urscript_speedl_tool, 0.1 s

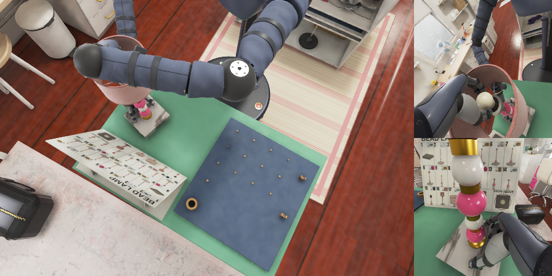R -264 1038 442, 45 81 -38, -65 0 -76, 59, tips 16 -4 124, 15 97 125, 6 43 75, -10 41 66, -22 39 59. L -253 688 431, 0 100 0, 23 0 -97, 37, tips 16 -21 124, 24 -72 126, 6 -72 125, -10 -43 55, -22 -42 50. Base. Camera 1081, 0 95 30, 100 0 0

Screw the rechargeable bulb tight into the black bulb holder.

speedl(in_tool([0.000, 0.000, 0.000, 0.00, 0.00, 0.00]), a=5) # right
rq_move(138) # right
set_thumb([0.000, 0.000, 0.000]) # right
set_index([0.000, 0.000, 0.000]) # right
set_middle([0.000, 0.000, 0.000]) # right
set_ring([0.000, 0.000, 0.000]) # right
set_little([0.000, 0.000, 0.000]) # right
speedl(in_tool([0.000, 0.000, 0.000, 0.02, -0.03, 2.13]), a=5) # left
rq_move(197) # left
set_thumb([0.000, 0.000, 0.000]) # left
set_index([0.000, 0.000, 0.000]) # left
set_middle([0.000, 0.000, 0.000]) # left
set_ring([0.000, 0.000, 0.000]) # left
set_little([0.000, 0.000, 0.000]) # left
set_base([0.000, 0.000, 0.00])
